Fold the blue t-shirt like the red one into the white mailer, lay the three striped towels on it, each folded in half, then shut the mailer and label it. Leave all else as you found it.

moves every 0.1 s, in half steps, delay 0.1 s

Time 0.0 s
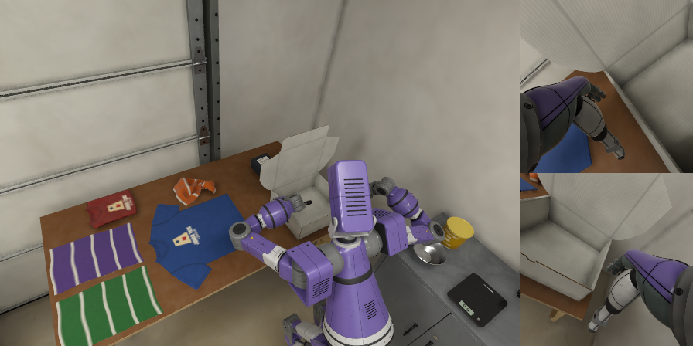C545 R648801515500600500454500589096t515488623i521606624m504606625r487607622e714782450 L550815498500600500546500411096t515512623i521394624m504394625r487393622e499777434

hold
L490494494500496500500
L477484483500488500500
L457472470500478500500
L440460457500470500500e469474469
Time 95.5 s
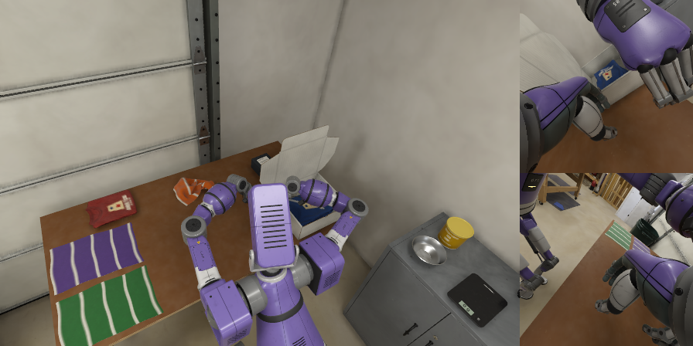C545 R528795463499600500414499449040t515519624i521574626m504574626r487575621e615757454 L512795489501600500414500450040t515481624i521426625m504426626r487425622e450750417

B498543500
B498543500
B498543500
B498542500
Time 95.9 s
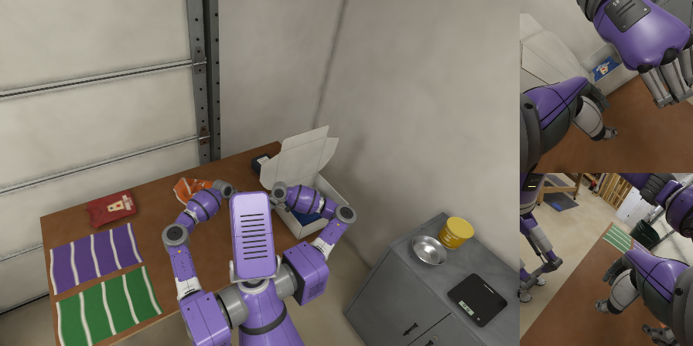C545 R513795454499600500414499449040t515519624i521574626m504574626r487575621e600757445 L496795479501600500414501450040t515481624i521426625m504426626r487425622e435750407

B498543500
B498542500
B498543500
B498543500
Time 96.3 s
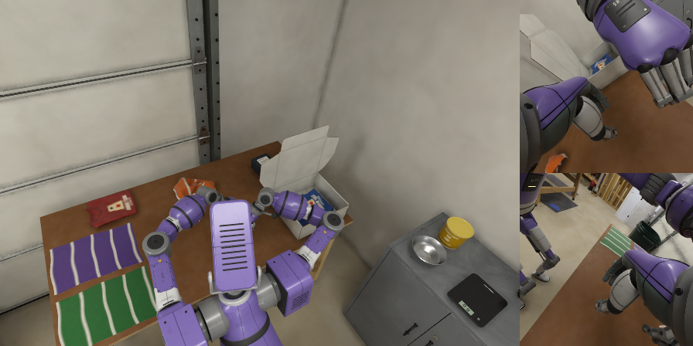C545 R498795444499600500414499449040t515519624i521574626m504574626r487575621e586757435 L482795469501600500414500450040t515481624i521426625m504426626r487425622e420750397

B498542500
B498541500
B498540500
B498540500
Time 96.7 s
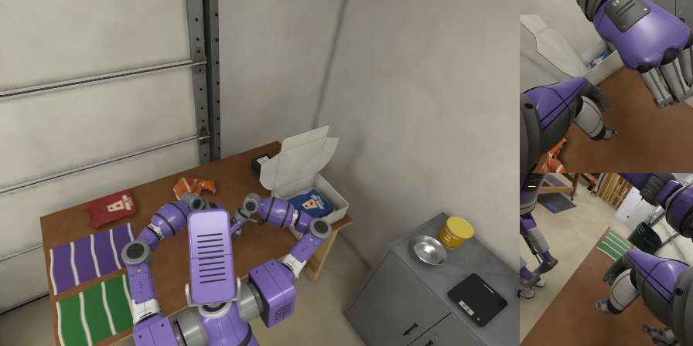C545 R484795435499600500414499449040t515519624i521574626m504574626r487575621e571757426 L467795460501600500414500450040t515481624i521426625m504426626r487425622e406750388

B498538500
B498537500
B498537500
B498536500
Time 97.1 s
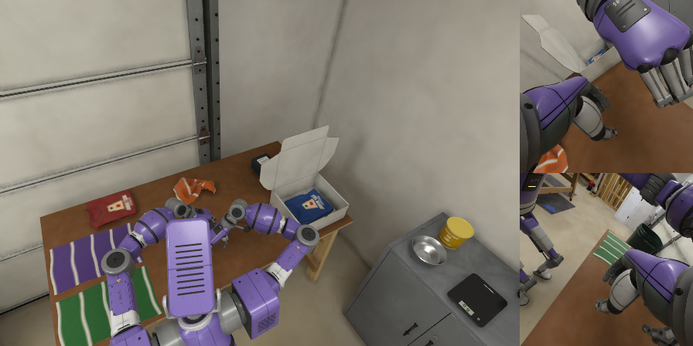C545 R470795426499600500414499449040t515519624i521574626m504574626r487575621e558757417 L454795451501600500414500450040t515481624i521426625m504426626r487425622e392750379

B498535500
B498535500
B499534500
B499532500
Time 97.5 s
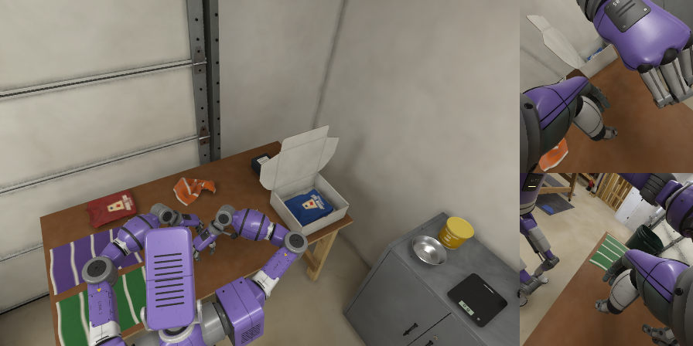C545 R458795418499600500414499449040t515519624i521574626m504574626r487575621e546757409 L442795443501600500414501450040t515481624i521426625m504426626r487425622e380750371

B498531500
B498530500
B499529500
B499528500
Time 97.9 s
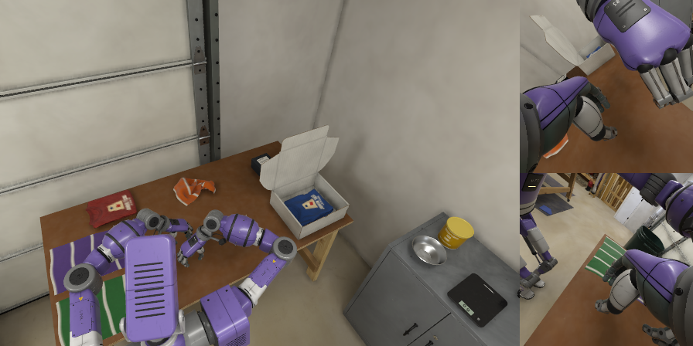C545 R448795411499600500414499449040t515519624i521574626m504574626r487575621e535757402 L432795436501600500414501450040t515481624i521426625m504426626r487425622e370750365

B499526500
B499524500
B499523500
B498522500
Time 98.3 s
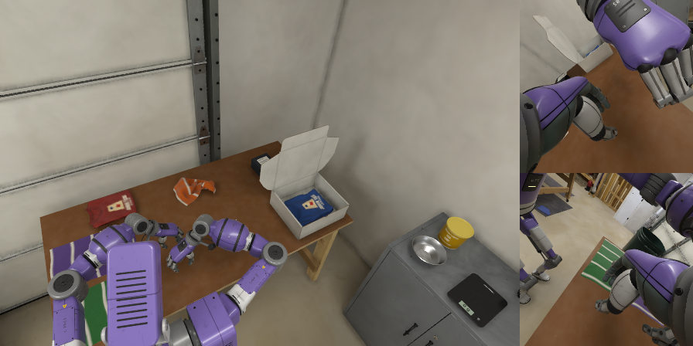C545 R439795406499600500414499449040t515519624i521574626m504574626r487575621e527757397 L423795431501600500414500450040t515481624i521426625m504426626r487425622e361750359

B499520500
B499519500
B499517500
B499515501
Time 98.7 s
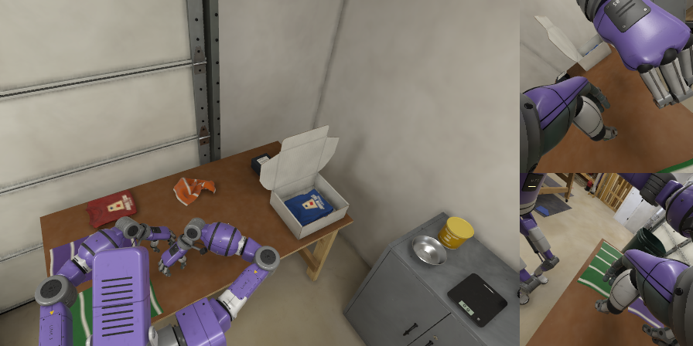C545 R432795401499600500414499449040t515519624i521574626m504574626r487575621e520757392 L416795427501600500414501450040t515481624i521426625m504426626r487425622e354750355

B499513501
B500512500
B500511499
B500509500
